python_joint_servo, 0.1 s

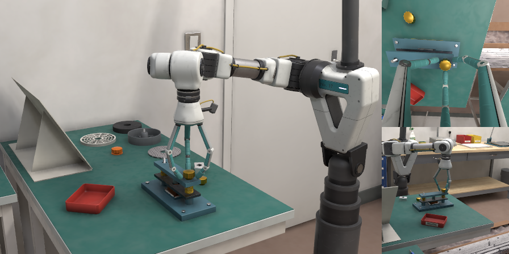R joints 108 14 -90 57 -83 98 164, 672 -5 109, 0 0 -100, 51 86 0, 40, tips 0 -26 199, 23 13 199, -23 13 200. Torso joints 253. Camera 1344 970 607, -55 -78 -30, -82 57 -1
arm.servo_j([1.887, 0.249, -1.578, 0.988, -1.446, 1.705, 2.857])
arm.gripper.move(0.040)
arm.move_thumb(0.000, -0.026, 0.199)
arm.move_index(0.023, 0.013, 0.199)
arm.move_middle(-0.023, 0.013, 0.200)
torso.move(0.253)

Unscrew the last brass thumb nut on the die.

arm.servo_j([1.887, 0.249, -1.578, 0.989, -1.445, 1.705, 2.873])
